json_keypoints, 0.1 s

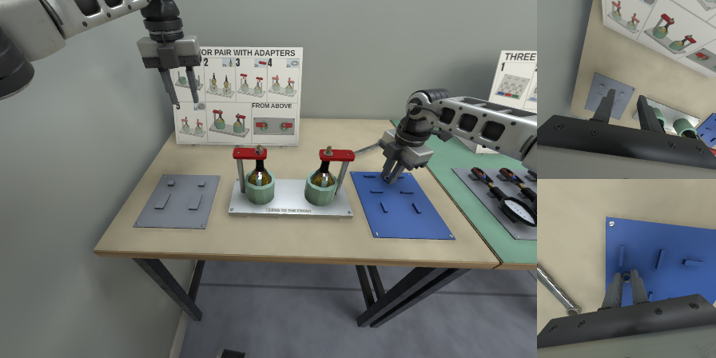R 591 -259 19, 0 0 -100, -90 -43 0, 16. L 586 284 212, 0 0 -100, 29 -96 0, 39. Base. Head 8 44. Camera 121 12 421, 71 10 -70, 14 -99 0
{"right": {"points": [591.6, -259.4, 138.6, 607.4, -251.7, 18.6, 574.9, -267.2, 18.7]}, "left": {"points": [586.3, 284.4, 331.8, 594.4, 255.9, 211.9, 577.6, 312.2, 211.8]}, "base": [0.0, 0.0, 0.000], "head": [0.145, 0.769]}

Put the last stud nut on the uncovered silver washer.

{"right": {"points": [591.4, -258.4, 162.6, 599.9, -253.7, 42.6, 582.1, -263.1, 42.7]}, "base": [-0.1, 0.0, 0.000], "head": [0.142, 0.768]}
